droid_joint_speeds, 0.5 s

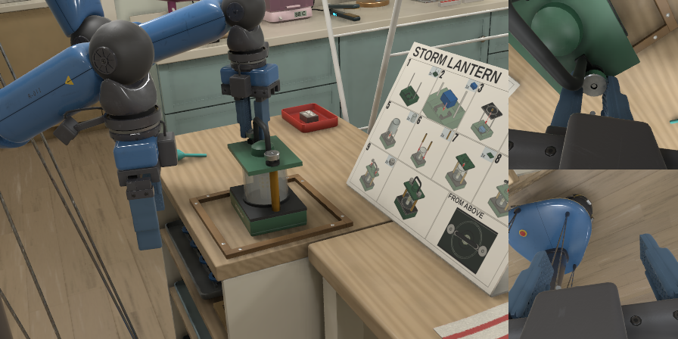R joints 27 -13 128 0 -114 -27, 311 -334 160, 1 0 -100, 0 -100 0, 94. L joints -28 17 91 0 -107 -96, 482 6 144, 1 0 -100, -83 55 0, 24. Torso joints 841. Base. Camera 404 -1068 539, 6 91 -40, 99 -10 -8

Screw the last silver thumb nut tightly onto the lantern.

[0.00, -0.01, 0.01, 0.00, 0.00, 0.00, 0.00, -0.01, -0.03, 0.04, 0.00, -0.03, 1.20, 0.62, 0.000, 0.000, 0.000, 0.000]
